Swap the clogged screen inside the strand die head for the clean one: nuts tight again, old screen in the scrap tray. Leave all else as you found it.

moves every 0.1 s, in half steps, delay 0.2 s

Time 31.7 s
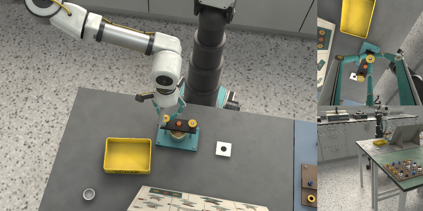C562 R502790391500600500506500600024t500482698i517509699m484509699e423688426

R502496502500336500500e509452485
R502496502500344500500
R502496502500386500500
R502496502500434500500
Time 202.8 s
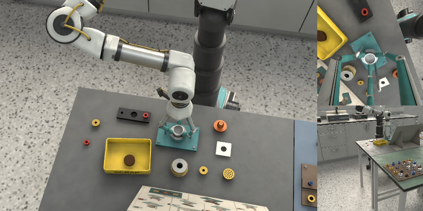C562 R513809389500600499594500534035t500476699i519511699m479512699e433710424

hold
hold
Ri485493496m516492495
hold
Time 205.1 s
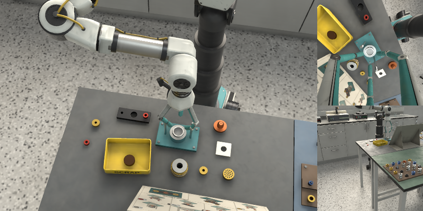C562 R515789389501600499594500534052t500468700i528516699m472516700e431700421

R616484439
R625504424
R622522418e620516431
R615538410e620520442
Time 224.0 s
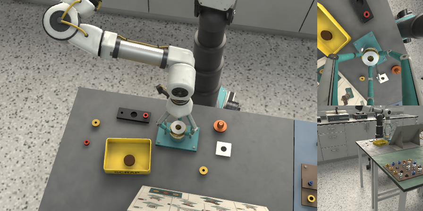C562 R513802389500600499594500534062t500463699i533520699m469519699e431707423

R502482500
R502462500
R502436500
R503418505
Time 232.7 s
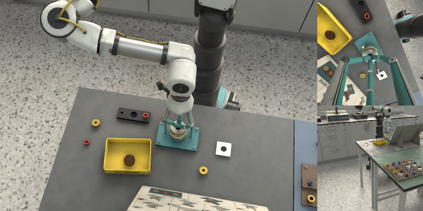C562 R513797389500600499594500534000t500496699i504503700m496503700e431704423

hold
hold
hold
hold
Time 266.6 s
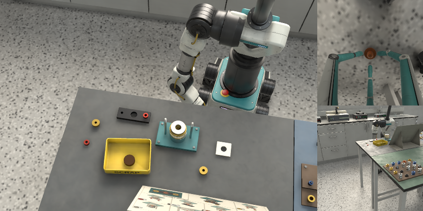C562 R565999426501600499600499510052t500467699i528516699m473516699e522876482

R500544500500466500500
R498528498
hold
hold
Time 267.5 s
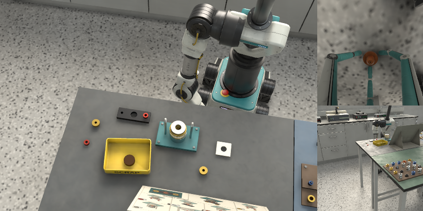C562 R565999426501600500594499534060t500464699i532518700m469518700e527876477

Rt500504500i496497500m504497500
Rt500504500i496497500m504497500
Rt500504500i495498500m505497500
Rt500504500i499500500m501500500
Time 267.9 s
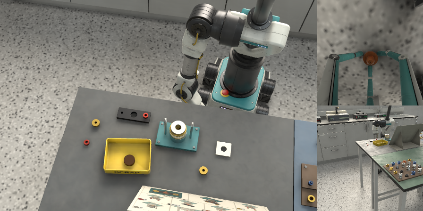C562 R565999426501600500594499534048t500469699i527515700m474515700e527876477

Rt500504501
Rt500504499i492496498m508496498
Rt500515495i477487492m523486492
Rt500526490i464479485m536479485
Rt500529490i461477483m540478483
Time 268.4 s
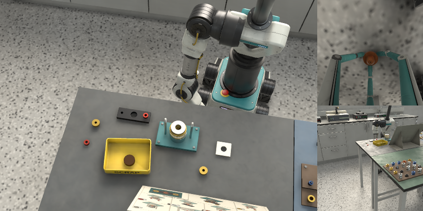C562 R565999426501600500594499534043t500473699i525515699m476514700e527876477

Rm539479483
Rt500527491i461477483
hold
hold
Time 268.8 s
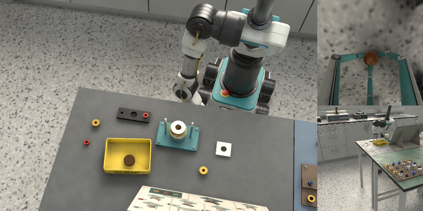C562 R565999426501600500594499534041t500475698i525514699m477513699e527876477

R502494500
R502490500
R500486500
R500480500
R500474500
R500472502
R500472500
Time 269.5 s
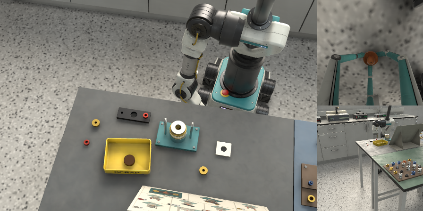C562 R565999426501600499594499534041t500475698i525514699m477513699e525876478

R500476500m539480483
hold
R500490502
hold
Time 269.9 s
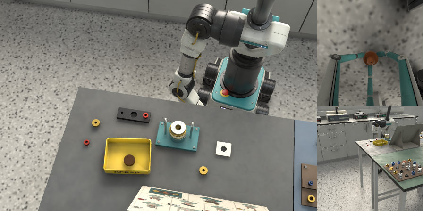C562 R565999426501600499594499534041t500475698i525514699m477513699e522876479

hold
hold
R500478502
R499456504
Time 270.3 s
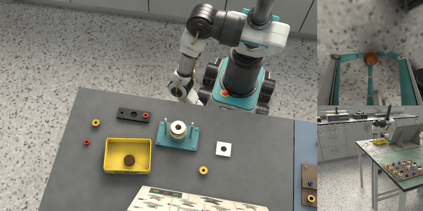C562 R565999426501600500594499534041t500475698i525514699m477514699e521876479

R496428511
R494408521
R490396535
R486392544
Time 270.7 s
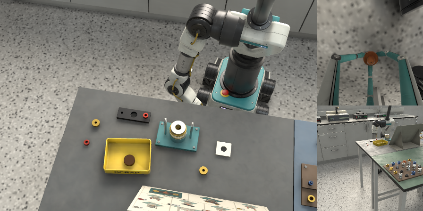C562 R565999427501600499594499534041t500475698i525514699m477514699e515875483

R484394558i460479483
R482400568
R480406578e431470561
R479414586e434468562
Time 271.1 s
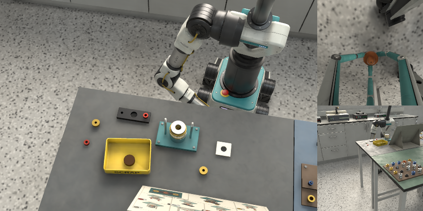C562 R562984435501600499594499534041t500475698i525515699m477514699e503871493

R481422588i461478483m540480482
R485430589
R489444577
R493458564
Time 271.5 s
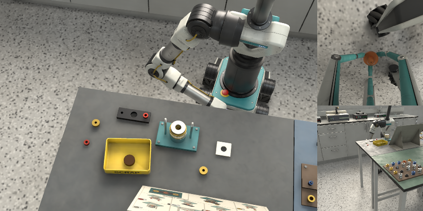C562 R559972449501600499594499534041t500475698i525515699m478514699e493866503

R497474542
R500484522
hold
hold
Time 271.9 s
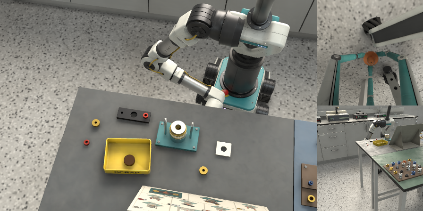C562 R558967457501600499594499534041t500475698i525515699m478514699e490863509

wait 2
R500496500
R500490498500500502500e500494500
R499482496e502486502
R499474496e503478505
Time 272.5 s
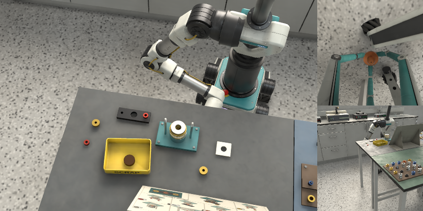C562 R558966457501600500594500534041t500475698i525515699m478514699e490863509

R499466496e503468507
R500458498498500500500e505458507
R501448496t500526492i460479483e505450509
R500440498e505444509
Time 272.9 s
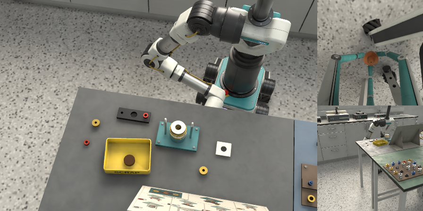C562 R558962456500600499594500534041t500475698i525515699m478514699e491859510

R500432498e503440509
R498428498e503438509
R500428500e503438509
R500434500500500502500e503440507
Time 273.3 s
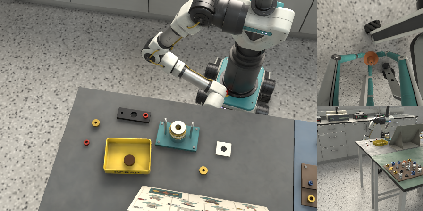C562 R558952456500600498594500534041t500475698i525515699m478514699e491850511

R502438500e503440505
R502440500e503440505
R500440500e503440507
R500442500e503440507
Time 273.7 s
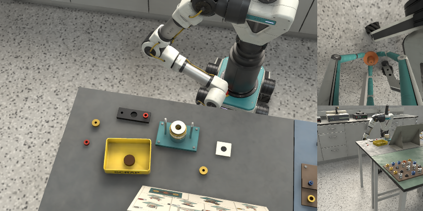C562 R558942456500600498594501534041t500475698i525515699m478514699e492841512

R502442500e503440507
R502440502e503438507
R502440502e503438507
R502438500e501438506
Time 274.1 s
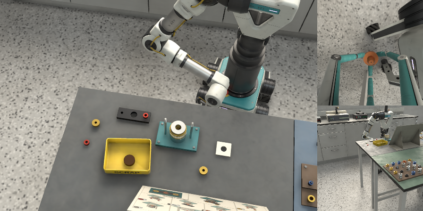C562 R558934456500600498594501534041t500475698i525515699m478514699e493832513

R502438500e501438504
R502440500t500525492i459480483m540481482e503438505
R502438502e503436507
R502440502e503436507
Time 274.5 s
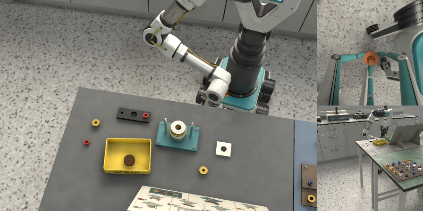C562 R558924456500600498594501534041t500475698i525515699m478514699e494822514

R501436504e501436506
R502438502e501438506
R502440502e501438504
R502442502e501438504
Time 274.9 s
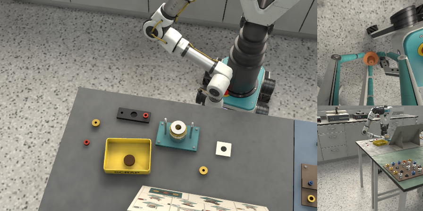C562 R558915456500600498594501534041t500475698i525515699m478514699e495812515

R502440502502500498500e501438504
R502440502e501438504
R502438502e501438504
R502440502e501438504
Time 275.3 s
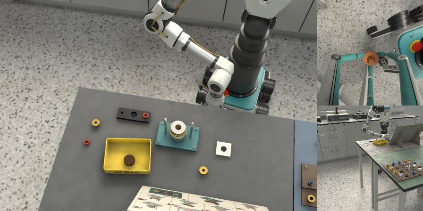C562 R558906456500600499594500534041t500475698i525515699m478514699e495803516

R502440502e501438504
R502440502e501438504
R502438502e501438504
R502438502e501438504
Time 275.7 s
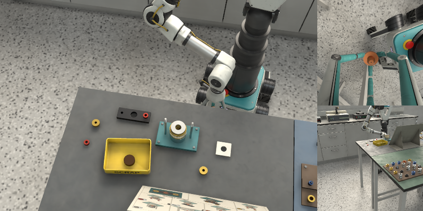C562 R558897457500600499594500534041t500475698i525515699m478514699e496794516

R502438502e501438504
R502440502e502438502
R504438503e500438502
R504438503e500440502
